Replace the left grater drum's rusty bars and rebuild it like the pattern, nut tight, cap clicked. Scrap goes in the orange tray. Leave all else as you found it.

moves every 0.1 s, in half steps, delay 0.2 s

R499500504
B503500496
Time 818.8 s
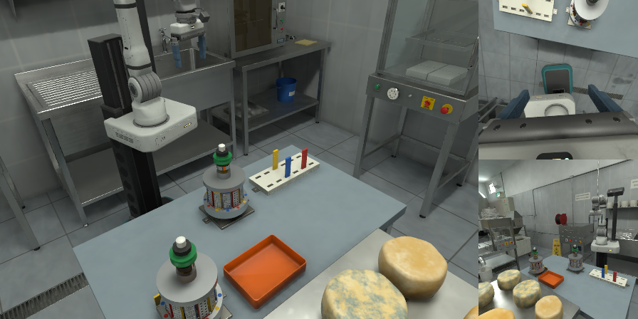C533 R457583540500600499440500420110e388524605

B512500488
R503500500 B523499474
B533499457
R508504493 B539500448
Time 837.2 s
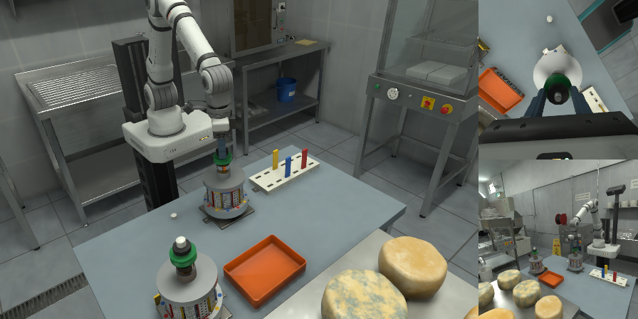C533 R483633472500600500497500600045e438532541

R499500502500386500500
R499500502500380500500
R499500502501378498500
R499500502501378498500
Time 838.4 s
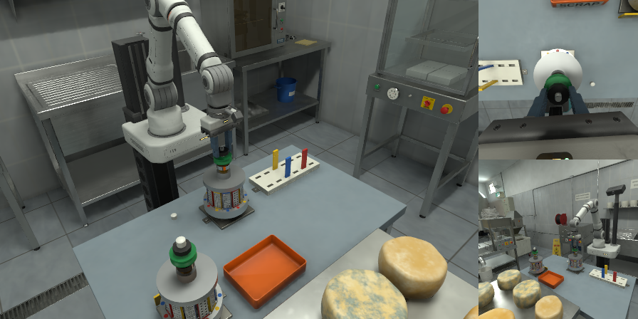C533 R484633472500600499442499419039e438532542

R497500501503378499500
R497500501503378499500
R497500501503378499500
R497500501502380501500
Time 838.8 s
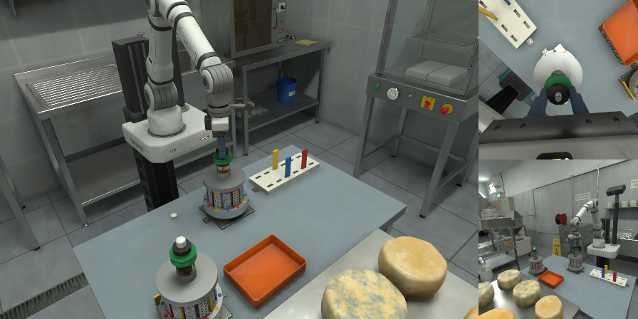C533 R484633472500600499528499404039e438532542

R497500501502380501500
R497500501502378501500
R498500499502380501500
R498500499502394501500
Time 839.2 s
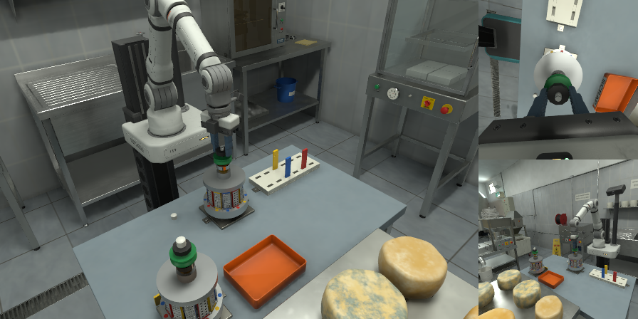C533 R483633472501600499592499462039e438532542

R498500499500412500500
R498500499500448500500
hold
hold
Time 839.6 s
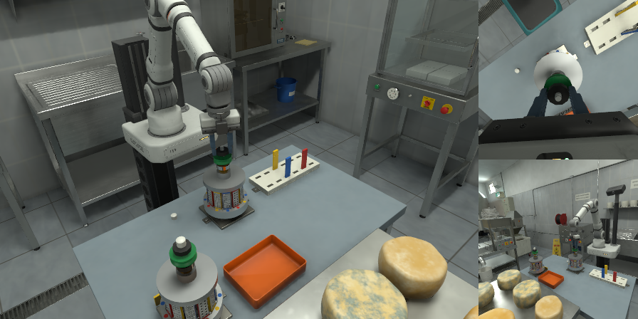C533 R483633472500600500595500532039e438532542

R498500499500500500500
hold
R498500499500506500510
R498500499500536500507
R498500499499570502500
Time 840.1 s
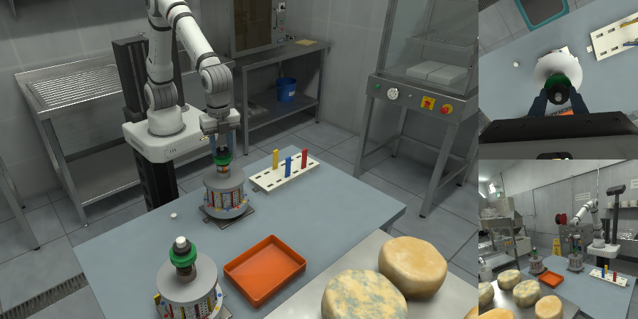C533 R483633472500600500594500535039e438532542

R500500500499596502500
R502500501500612500500
R500500500500620500500
R500498500502622501500
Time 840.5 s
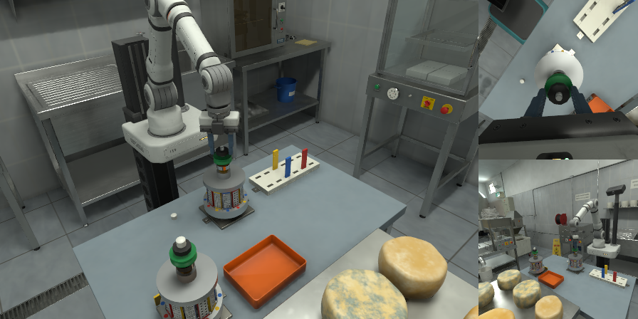C533 R483633472500600500595500470046e438532541

R500498500501622503500
R500500500499622502500
R500500500499620502500
R499500502500620500500
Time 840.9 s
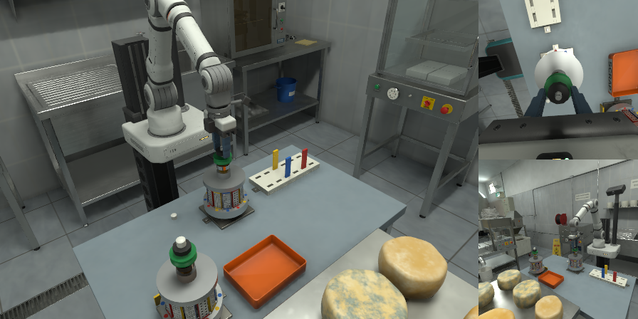C533 R483633472500600500535500406046e438532541

R500500500500622500500
R500500500499622502500
R500500500499622502500
R500500500500622500500
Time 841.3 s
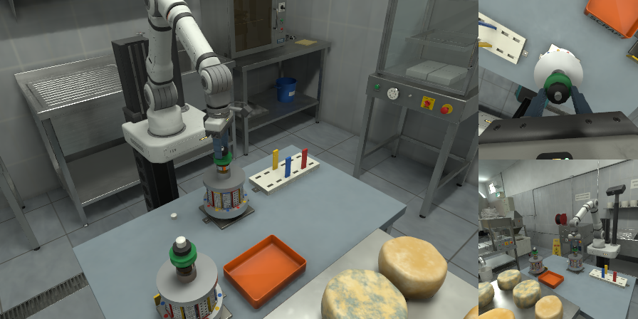C533 R483633472500600500449500414046e438532541

R499500502500620500500
R499498502500620500500
R500498500500622500500
R500500500500622500500
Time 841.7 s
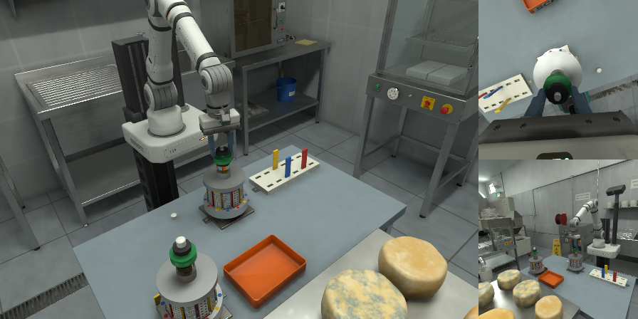C533 R483633472500600500401500486046e438532542

R500500500502622501500
R500500500501620503500
R500500500499620502500
R500500500499618502500
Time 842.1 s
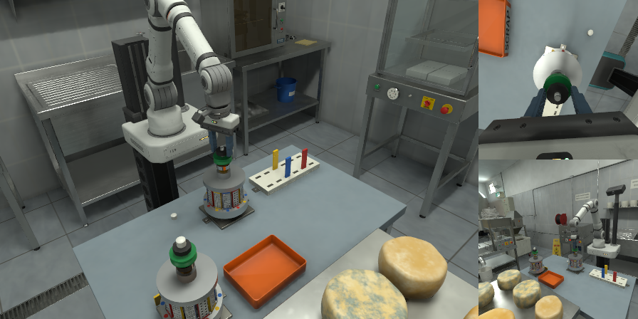C533 R483633472500600500427500569046e438532541

R500500500500608500500
R500500500500582500460
R500500500500516500460
R499498502500450500460
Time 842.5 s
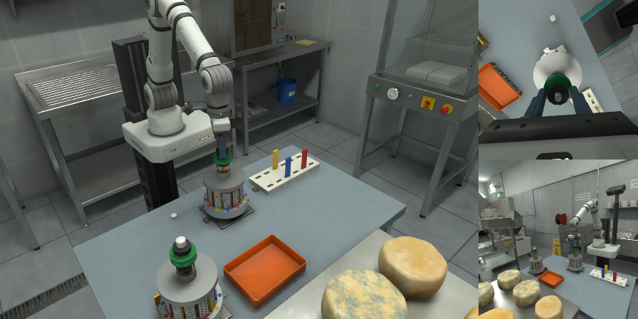C533 R483633472500600500495500600046e438532541

R500498500500406500460
R499498502501386498500
R499498502501380498500
R499498502501378498500
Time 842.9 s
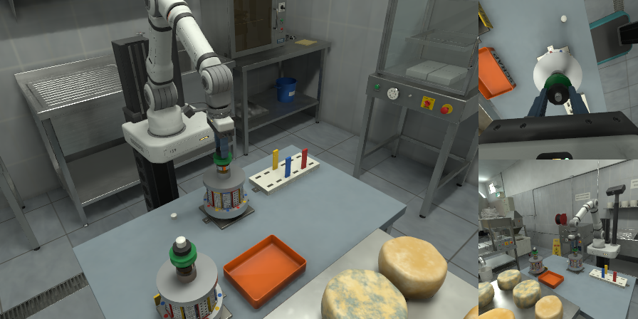C533 R483633472500600500442500581038e438532541

R499498502501378498500
R499498502501378498500
R499498502501378498500
R498498504502378496500
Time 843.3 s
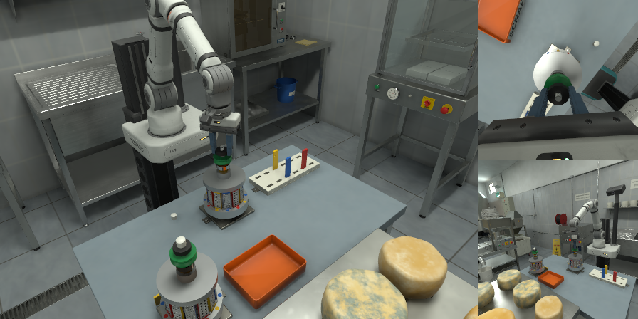C533 R483633471499600500400499505038e438532541

R498498504502380496500
R498498504503380497500
R497498503503378497500
R497498503503378497500
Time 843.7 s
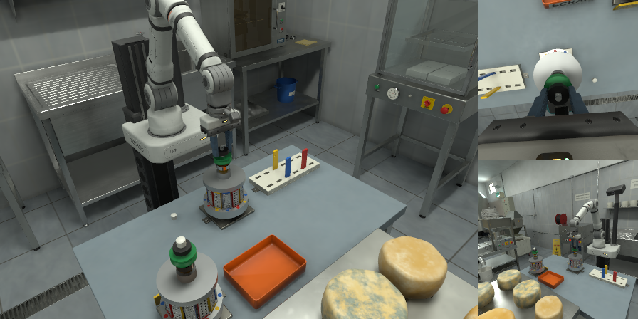C533 R484633472499600499433499426038e438532542

R497498503503378499500
R497498501503378499500
R497498501503378499500
R497498501504380500500
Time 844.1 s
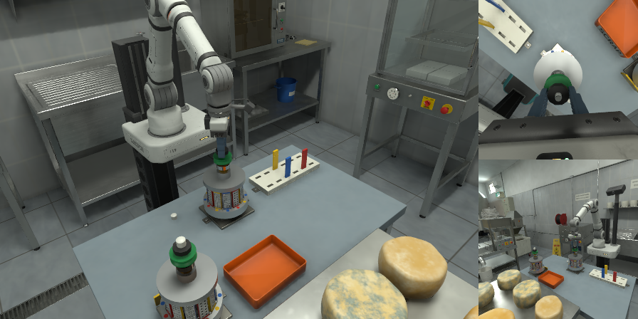C533 R484633472500600499517499402038e438532542

R497498501504380502500
R497498501502378501500
R497498501502378501500
R498498499502380501500
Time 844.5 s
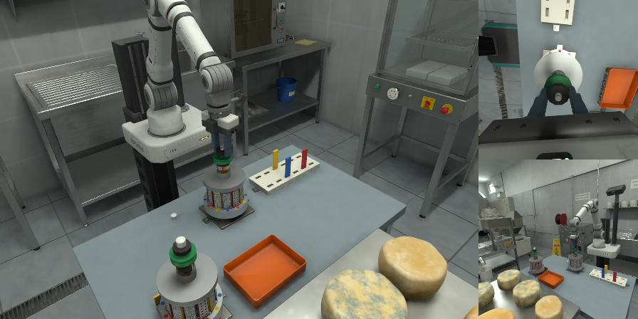C533 R483633472501600499588499452038e438532542

R498498499502394501500
R498500499500412500500
R498500499500448500500
hold
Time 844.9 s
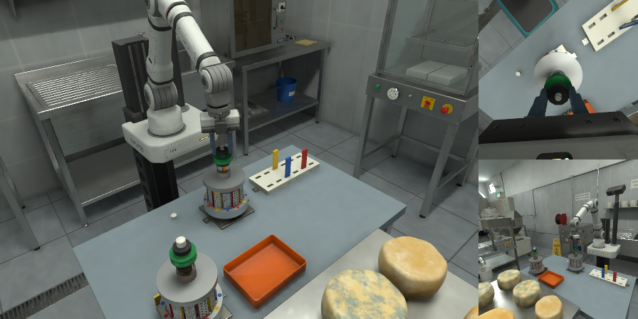C533 R483633472500600500596500527038e438532542

hold
hold
R498500499502534501510
R498500499502572501508
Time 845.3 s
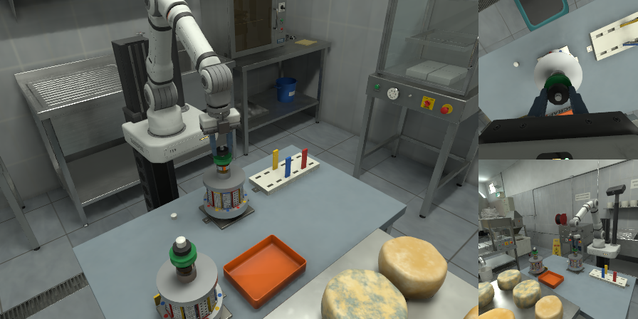C533 R483633472500600500594500535038e438532542

R498500499499600502500
R500498500499614502500
R502498501499620502500
R500500500500622500500
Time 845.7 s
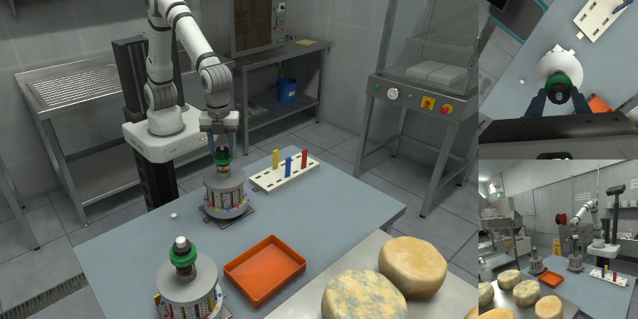C533 R483633472500600500595500469046e438532542

R500500500500622500500
R499500502500620500500
R499500502501620503500
R500500500501622503500
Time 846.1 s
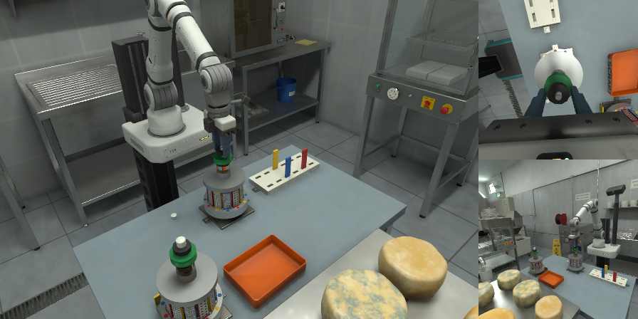C533 R483633472500600500536500407046e438532542

R501500498500622500500
R500500500500622500500
R499498502499622502500
R500498500499620502500
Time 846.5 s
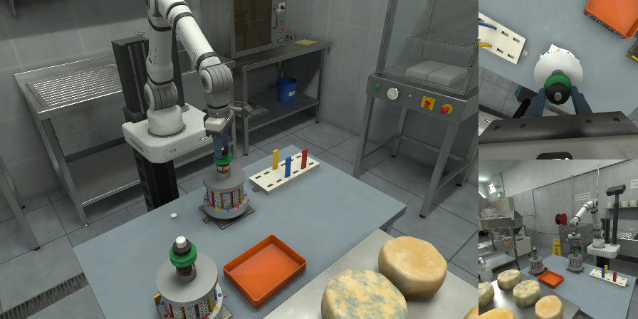C533 R483633472500600500449500414046e438532541

R500500500500620500500
R500500500500622500500
R500500500500622500500
R500500500499620502500
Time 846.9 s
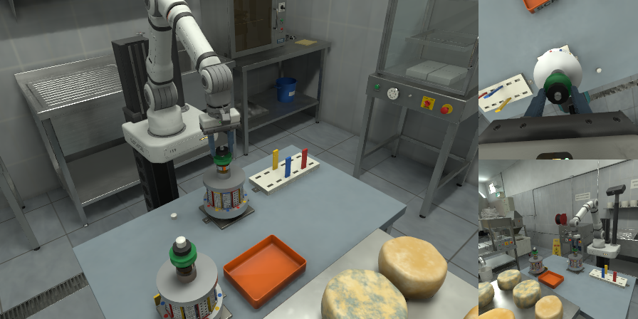C533 R483633472500600500401500486046e438532542

R500500500499622502500
R500500500500622500500
R500500500500622500500
R499498502500618500500
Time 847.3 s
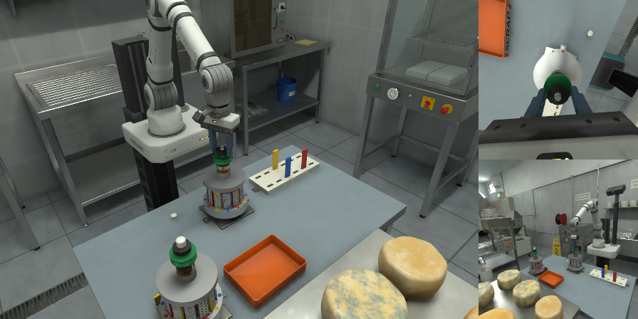C533 R483633472500600500428500569046e438532541

R499498502500606500500
R500500500500582500460
R500500500500516500460
R500500500500450500460
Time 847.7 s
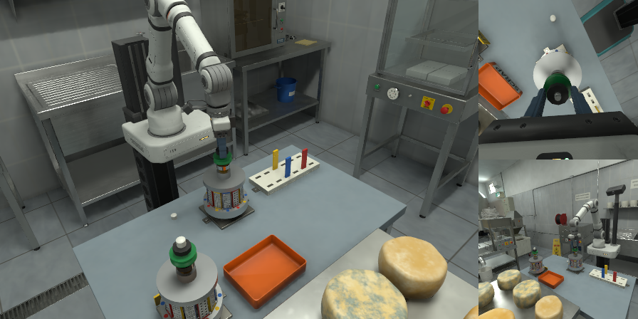C533 R483633472500600500495500600046e438532542

R500498500500406500460
R499498502500386500500
R499498502501380498500
R499498502501378498500
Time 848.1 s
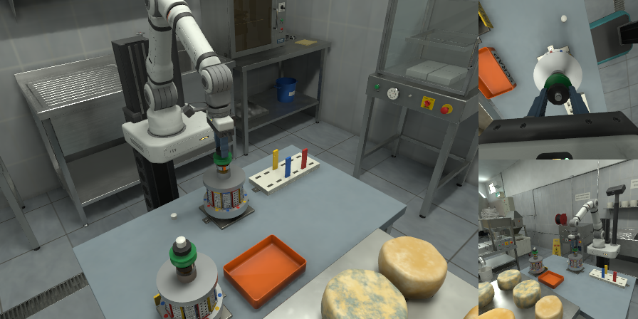C533 R483633472500600500451500587038e438532541

R499498502501378498500
R499498502501378498500
R499498502501378498500
R499498502501378498500
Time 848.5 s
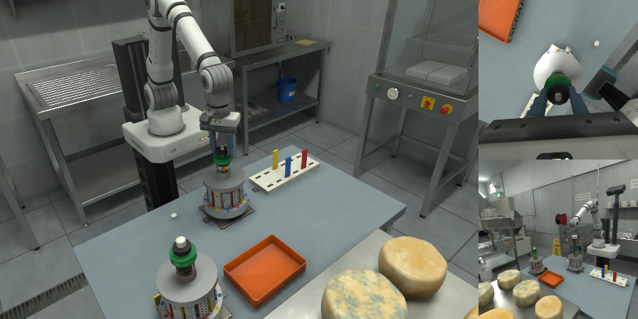C533 R483633471500600500400500505038e438532541

R498498504501378498500
R497498503501380498500
R497498503501380498500
R497498503503378499500
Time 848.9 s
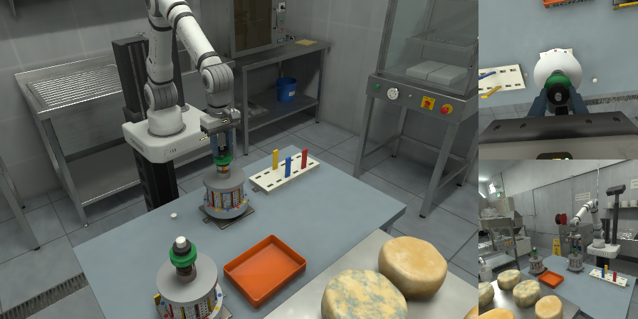C533 R484633472499600499433499425038e438532542

R497498501503378499500
R497500501503378499500
R497500501503378499500
R497500501503378499500
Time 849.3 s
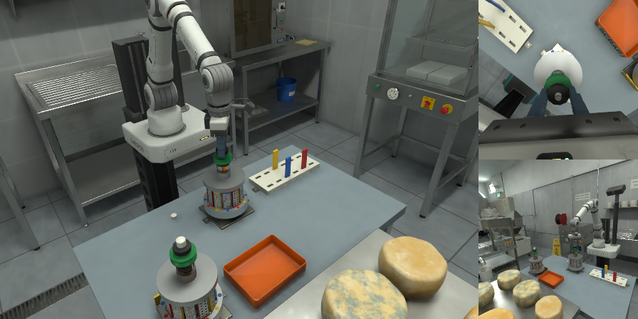C533 R484633472500600499506499400038e438532542

R497500501503380499500
R497500501502380501500
R497500501502378501500
R498500499502380501500
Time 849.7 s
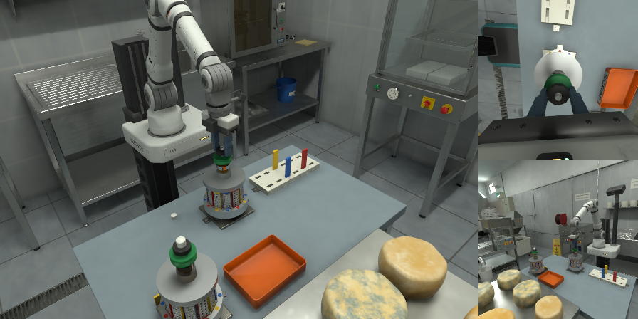C533 R483633472501600499587499451038e438532542

R498500499502394501500
R498500499500412500500
R498500499500448500500
hold
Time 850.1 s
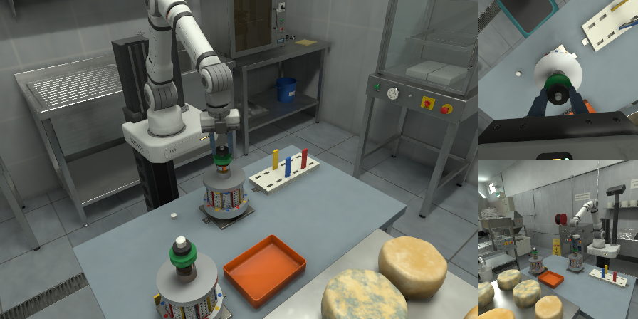C533 R483632472500600500596500527038e438532542

hold
R498500499500500500500
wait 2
R498500499500522500510
R498500499500548500507
